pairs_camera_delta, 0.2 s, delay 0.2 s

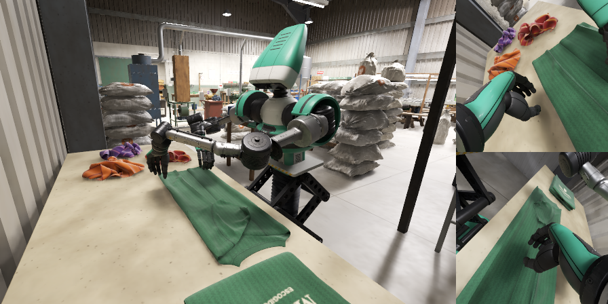R -94 59 1019, -2 96 29, 48 27 -84, 30, tips 15 24 125, 21 70 125, 4 70 125, -13 70 121, -28 72 109. L -267 88 925, -1 96 29, 48 26 -84, 30, tips 15 -24 124, 21 -69 126, 4 -69 125, -13 -70 121, -28 -72 109. Base. Camera 1268, 1 -96 -29

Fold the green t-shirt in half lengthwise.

R: position x=+0 y=+0 z=+0 rotation rx=+0.0 ry=+0.1 rz=+0.0 thumb thumb_x=+0 thumb_y=+0 thumb_z=-1 index index_x=+0 index_y=-1 index_z=+0 middle middle_x=+0 middle_y=+0 middle_z=+0 ring ring_x=+0 ring_y=+0 ring_z=+0 little little_x=+0 little_y=+0 little_z=+0 | L: position x=+0 y=+1 z=+0 rotation rx=-0.1 ry=-0.1 rz=+0.0 thumb thumb_x=+0 thumb_y=-1 thumb_z=+0 index index_x=+0 index_y=+0 index_z=+0 middle middle_x=+0 middle_y=-1 middle_z=+0 little little_x=+0 little_y=+0 little_z=+0 | base forward=-5 left=-16 turn_left=+0.0
